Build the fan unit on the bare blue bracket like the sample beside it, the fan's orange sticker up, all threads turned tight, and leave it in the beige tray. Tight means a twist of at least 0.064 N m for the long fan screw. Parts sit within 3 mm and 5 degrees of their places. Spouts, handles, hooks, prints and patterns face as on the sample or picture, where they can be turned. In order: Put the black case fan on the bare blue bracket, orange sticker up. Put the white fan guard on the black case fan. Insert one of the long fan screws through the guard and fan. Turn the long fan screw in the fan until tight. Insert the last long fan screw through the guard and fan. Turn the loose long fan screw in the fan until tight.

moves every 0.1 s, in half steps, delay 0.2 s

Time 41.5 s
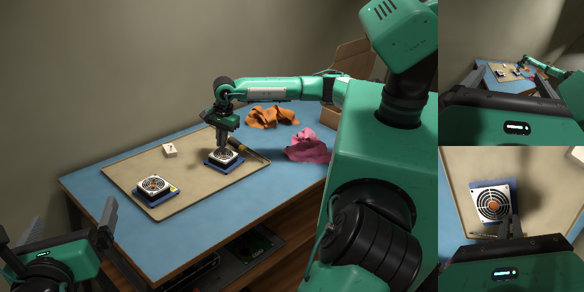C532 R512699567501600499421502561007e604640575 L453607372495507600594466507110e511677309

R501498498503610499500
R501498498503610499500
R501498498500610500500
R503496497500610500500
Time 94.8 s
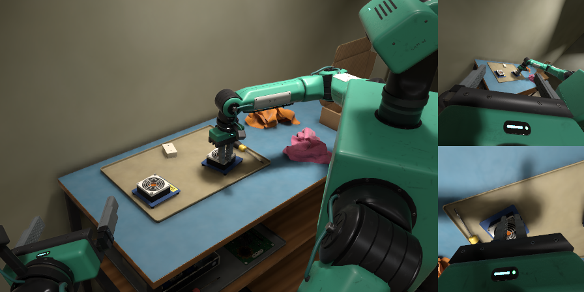C532 R515699544501600500427500432017e602637576 L453607372495507600594466507110e511677309

R503498499500400500500
R503498499500438500500
R502498501500476500500
hold
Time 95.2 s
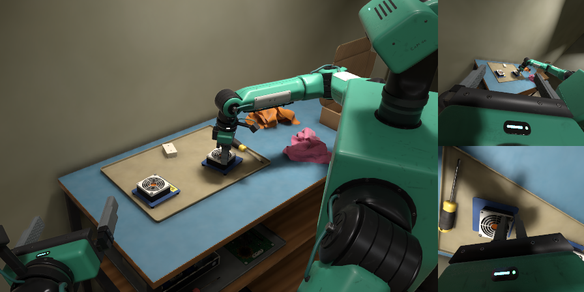C532 R515699544501600500494500400017e602635576 L453607372495507600594466507110e511677309

hold
R499498497
R498498495500502500490
hold
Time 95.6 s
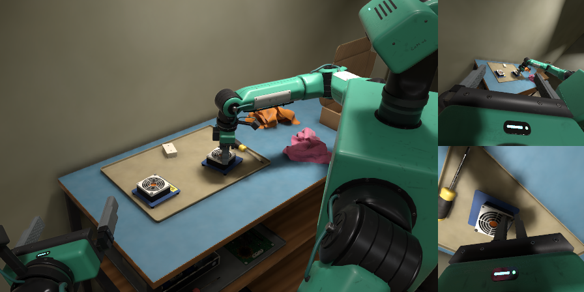C532 R515699544501600500505500400017e602635576 L453607372495507600594466507110e511677309

R501498498500500500500
hold
R503498499500506500500
R503498499500544500497
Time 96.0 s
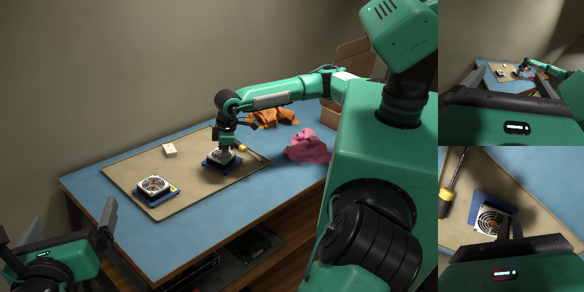C532 R514699543501600500504500400008e601636576 L453607372495507600594466507110e511677309

R501498498500586500500
R500498500500606500500
R500498500500608500500
R502498501502608501500
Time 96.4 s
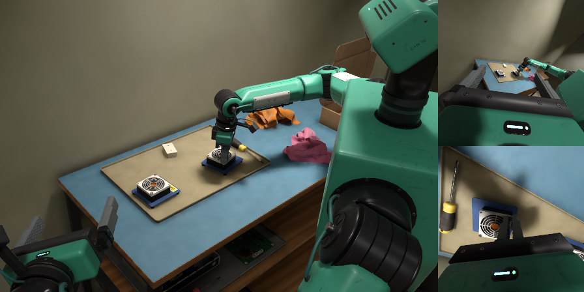C532 R514699543501600500473500404007e601636576 L453607372495507600594466507110e511677309

R503498499502610501500
R503498499502610501500
R503498499500608500500
R503498499500608500500
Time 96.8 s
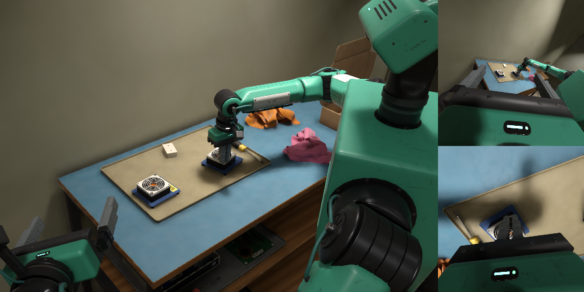C532 R514699543501600500412501452007e602638575 L453607372495507600594466507110e511677309

R501498498500610500500
R501498498502610501500
R503496499502608501500
R503496499500608500500
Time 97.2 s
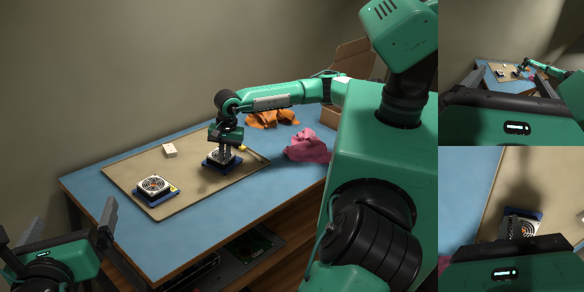C532 R514699543501600500404501529007e602640574 L453607372495507600594466507110e511677309

R500498500500610500500
R500498500502610501500
R503498499502608501500
R503496499502608501500
